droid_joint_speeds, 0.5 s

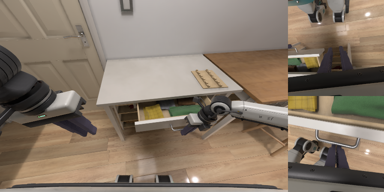R joints 73 64 -100 115 -97 60 42, 360 -228 711, -4 25 -97, 13 -96 -26, 5. L joints 110 68 -93 143 108 -83 83, 279 191 932, 3 -18 -98, -14 97 -18, 22. Torso joints 292. Base. Head 0 48. Camera 148 0 1259, 67 0 -74, 0 -100 0

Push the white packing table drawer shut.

[0.05, -0.16, 0.01, -0.24, 0.08, -0.02, -0.11, 0.94, 0.00, 0.00, 0.00, 0.00, 0.00, 0.00, 0.00, 0.83, -0.001, 0.000, 0.000, 0.000, 0.00, 0.00]
